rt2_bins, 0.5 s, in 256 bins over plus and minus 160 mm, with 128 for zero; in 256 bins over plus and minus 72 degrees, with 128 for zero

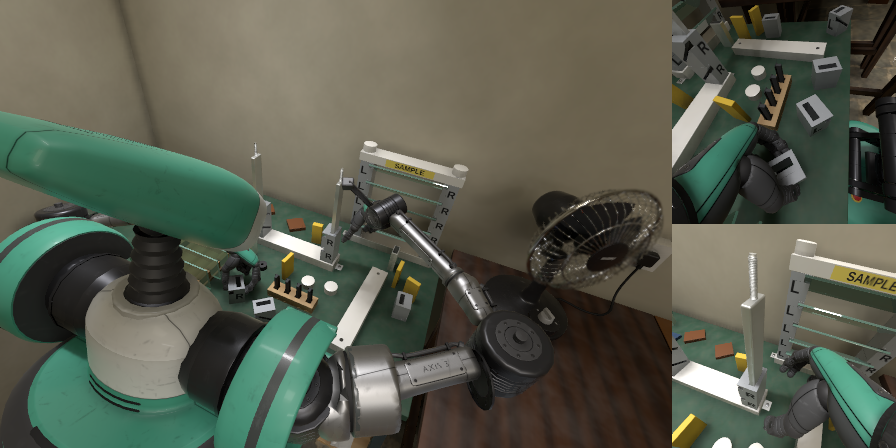R 575 -124 175, 0 45 -90, 100 -2 -1, 65, tips 15 6 125, 23 87 126, 6 87 126, -10 40 66, -22 39 59. L 364 106 31, -45 4 -89, -56 76 32, 37, tips 15 -18 124, 23 -70 126, 7 -70 125, -10 -43 56, -22 -42 51. Base. Camera -83 -297 721, 75 25 -62, 39 -92 10

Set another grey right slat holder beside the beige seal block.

0 128 128 128 128 128 128 80 128 128 128 128 128 128 128 128 128 128 128 128 128 128 128 128 128 128 128 128 128 143 124 162 139 130 108 134 129 109 135 128 128 128 128 128 128 128 128 128
